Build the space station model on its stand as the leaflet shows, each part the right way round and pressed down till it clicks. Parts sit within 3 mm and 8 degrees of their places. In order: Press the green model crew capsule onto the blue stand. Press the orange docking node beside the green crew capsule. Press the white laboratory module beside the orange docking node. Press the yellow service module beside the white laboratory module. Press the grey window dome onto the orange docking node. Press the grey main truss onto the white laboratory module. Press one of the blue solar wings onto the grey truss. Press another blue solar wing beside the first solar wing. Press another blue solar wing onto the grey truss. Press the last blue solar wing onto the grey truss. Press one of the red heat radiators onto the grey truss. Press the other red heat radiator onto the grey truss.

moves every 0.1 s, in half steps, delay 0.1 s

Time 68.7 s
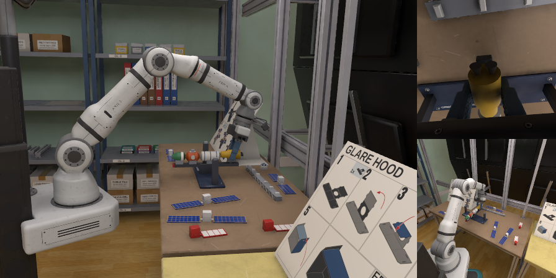C512 R520588583470595495513499401035e456499559

hold
hold
hold
R500516500
R500522500
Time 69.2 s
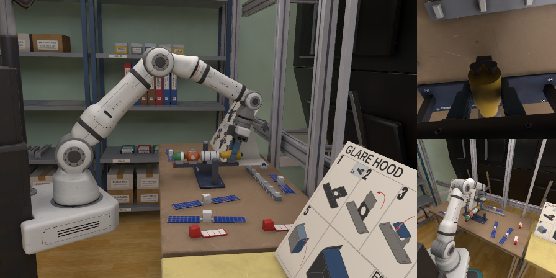C512 R520588583470595495513499401035e456499559

R500524500
R500522500
R500524500500498500500
R500526500
hold
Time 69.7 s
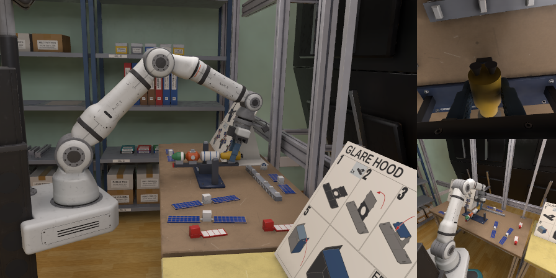C512 R520589583469595496514500401035e456500559

hold
R500516500
R500508500
R500502500
R500498500500500500500
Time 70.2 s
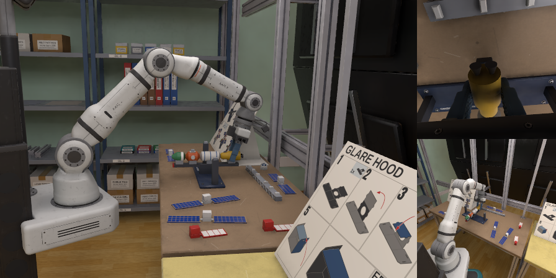C512 R520589583469595496514500401035e456500559

hold
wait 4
R500500500500500500518
hold
hold
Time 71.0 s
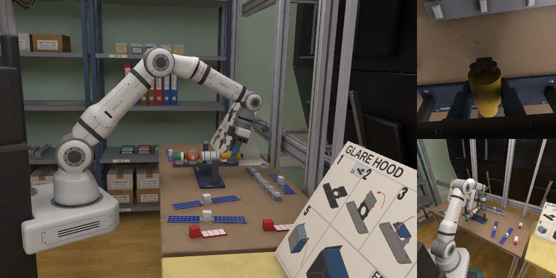C512 R520589583469595496514500401037e456499559

hold
hold
hold
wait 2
R504472500
